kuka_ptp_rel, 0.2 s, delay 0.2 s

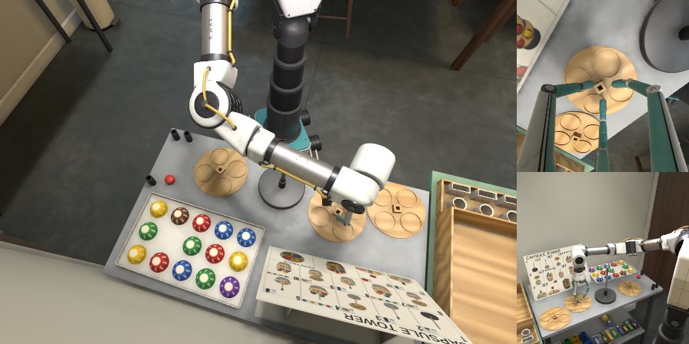R joints 60 21 -66 72 -121 91 62, 577 -39 47, 0 0 -100, -95 31 1, 40, tips 0 -26 200, 23 13 199, -23 14 199. Torso joints 419. Base. Camera 764 -328 879, -40 10 -91, 27 96 -1

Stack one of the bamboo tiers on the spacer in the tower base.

PTP_REL {A1 -0.57, A2 -0.17, A3 -0.34, A4 -0.49, A5 -0.50, A6 -0.68, A7 0.13}
GRIP(40.0)
